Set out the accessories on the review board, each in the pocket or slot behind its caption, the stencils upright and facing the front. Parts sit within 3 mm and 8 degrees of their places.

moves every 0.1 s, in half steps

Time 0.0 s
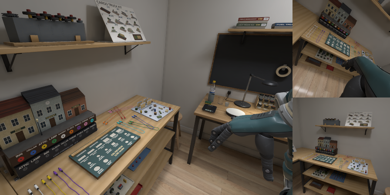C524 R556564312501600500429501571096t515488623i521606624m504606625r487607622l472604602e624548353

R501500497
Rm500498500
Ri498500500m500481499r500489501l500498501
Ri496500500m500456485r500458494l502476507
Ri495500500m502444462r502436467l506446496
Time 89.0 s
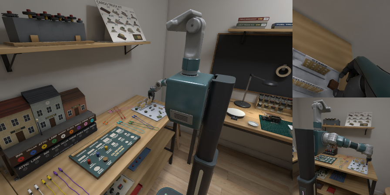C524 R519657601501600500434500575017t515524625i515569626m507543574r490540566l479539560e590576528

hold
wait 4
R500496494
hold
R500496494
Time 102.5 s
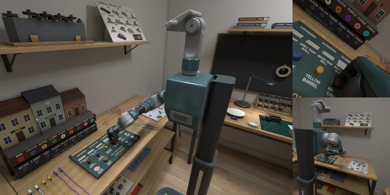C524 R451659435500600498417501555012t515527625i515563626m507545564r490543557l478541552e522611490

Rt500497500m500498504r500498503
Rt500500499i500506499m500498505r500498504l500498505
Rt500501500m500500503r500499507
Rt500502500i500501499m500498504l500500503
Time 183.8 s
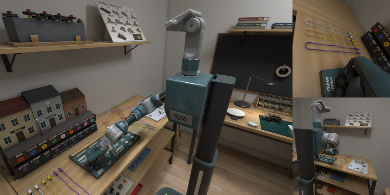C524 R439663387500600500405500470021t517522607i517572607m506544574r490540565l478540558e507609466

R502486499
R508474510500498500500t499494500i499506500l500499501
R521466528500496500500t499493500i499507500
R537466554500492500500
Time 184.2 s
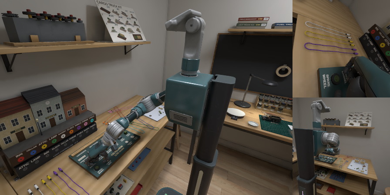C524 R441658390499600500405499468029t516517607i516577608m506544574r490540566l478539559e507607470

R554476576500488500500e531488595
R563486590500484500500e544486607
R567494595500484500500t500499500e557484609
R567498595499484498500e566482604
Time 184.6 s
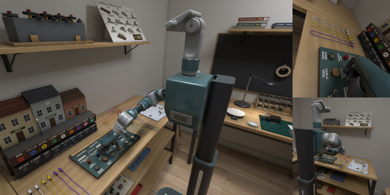C524 R453655409498600500409499458031t516515607i516579607m506544574r490540566l478539559e516605490

R567500595499484498500e571474600
R567500595500482500500e573468594
R567500595502484499500
R564500593501484497500
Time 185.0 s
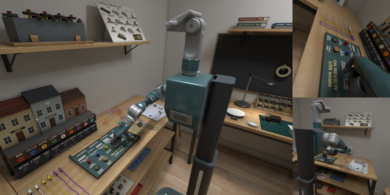C524 R467655428498600500414499448031t516515607i516579607m506544574r490540566l478539559e532600509

R564500593499484498500
R566500593499484498500
R566500593500484500500e591436562
R566500593502484499500
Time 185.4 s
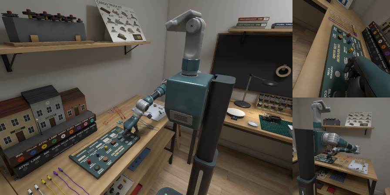C524 R480656447498600500421499439031t516515607i516579607m506544574r490540566l478539559e550590523

R564498593500484500500
R564500593499482498500
R564498593499482498500
R564500593502484499500
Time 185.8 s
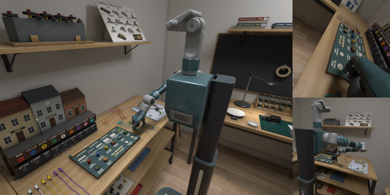C524 R493655467499600500429499429031t516515607i516579607m506544574r490540566l478539559e568576530

R566500593502484499500
R566500593500484500500
R564498593500482500500
R566498593500482500500
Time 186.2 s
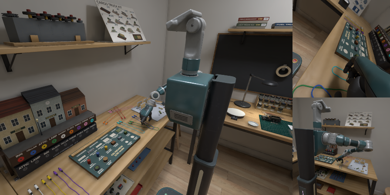C524 R507656487499600500437499422031t516515607i516579607m506544574r490540566l478539560e586568530

R566498591501482497500
R566500593501482497500
R564498593500482500500
R564498593500484500500
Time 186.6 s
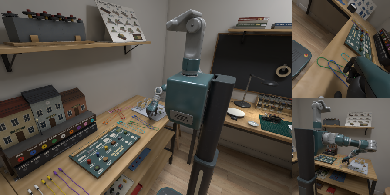C524 R520655506499600500447499415031t516515607i516579607m506544574r490540566l478539560e599565527

R566498593500484500500
R566500593502482499500
R564500593502482499500
R564498593502482499500
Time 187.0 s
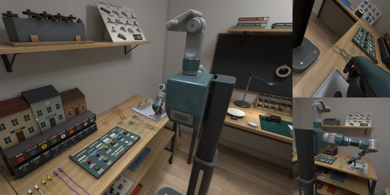C524 R533655525499600500457500410031t516515607i516579607m506544574r490540566l478539560e605563525

R564498593500484500500
R566498593499484498500
R563498590501484497500
R558500583502486499500e482502509
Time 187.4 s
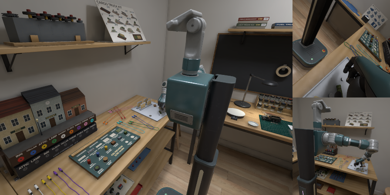C524 R547655544500600499467499406031t516515607i516579607m506544574r490540566l478539560e605563525

R552502572502486499500
R538508556502490499500
R526520535501492497500
R514526516
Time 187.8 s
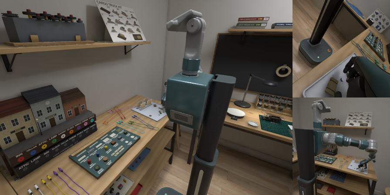C524 R554658554500600499473499404031t516515607i516579607m506544574r490540566l478539560e601564527

R506522504
R502514499
hold
hold
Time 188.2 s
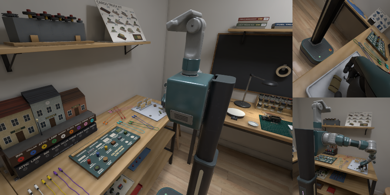C524 R554661555500600500474500404031t516515607i516579607m506544574r490540566l478539560e599566527

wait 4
R500498496
R500498494
hold
hold
hold
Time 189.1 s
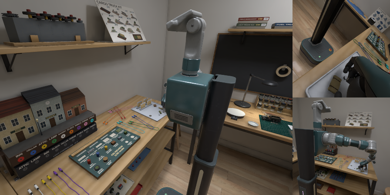C524 R554661554500600500474500404031t516515607i516579607m506544574r490540566l478539560e599566527

R499506498
R499516498501500502500
R500528496
R501532497
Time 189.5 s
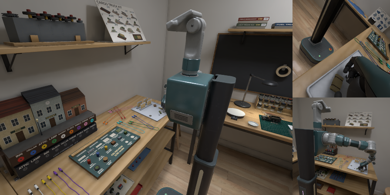C524 R554665554500600500473500404031t516515607i516579607m506544574r490540566l478539560e598567527

R501526497500502500500
R501518497
hold
R500502496
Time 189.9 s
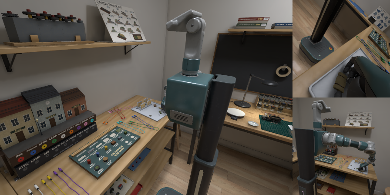C524 R554668554499600500473499404031t516515607i516579607m506544574r490540566l478539560e596569528

hold
Rt500503499i500497500
Rt501505499i501495500
hold
Rt501505500i501495500
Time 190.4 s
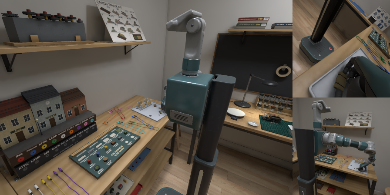C524 R554668554500600500473499404024t517520606i517574608m506544574r490540566l478539560e596569528

Ri500495500
Rt499500500i500498500
Rt499503499i500496498m500500497r500500497l501500498
hold
Rt501505499i501496499m500500497l501501497
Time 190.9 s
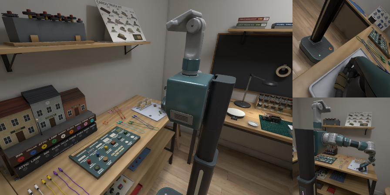C524 R554668554499600500473499404024t516520606i517573607m506544571r490540564l479539558e596569528

Rm500500497r500500497l501501497
Rm500500497
Rt500504499m500500497r500500497l500500498
Rm500500497r500500497l500500498
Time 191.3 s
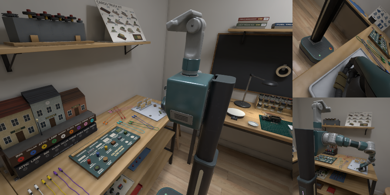C524 R554668554499600500473499404023t517520606i517573608m506544568r490540561l479540555e596569528

hold
R501494497m500500497r500501497l500501498
R501488497
R499478498
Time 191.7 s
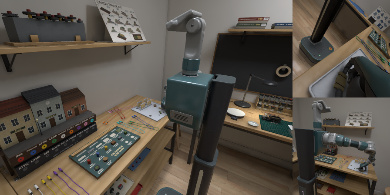C524 R554667554499600500473500404023t517520606i517573608m506544565r490541558l478541553e596569528

R499470498m500501498r500501499l500501499
R501468497
R500476496
R500486496r500502499
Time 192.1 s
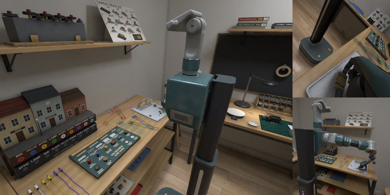C524 R554662554499600500473500404024t517520606i517573608m506545563r490541557l478542552e599567527

hold
hold
hold
R499488496
R495480491
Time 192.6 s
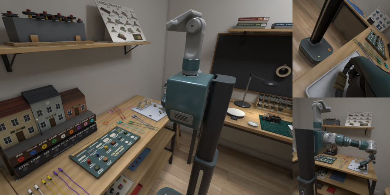C524 R554660554500600500473500404024t517520606i517573608m506545563r490543556l478542552e599566527

R478476474
R457480454500502500500
R435486434500506500500
R422494422500506500500e492494503
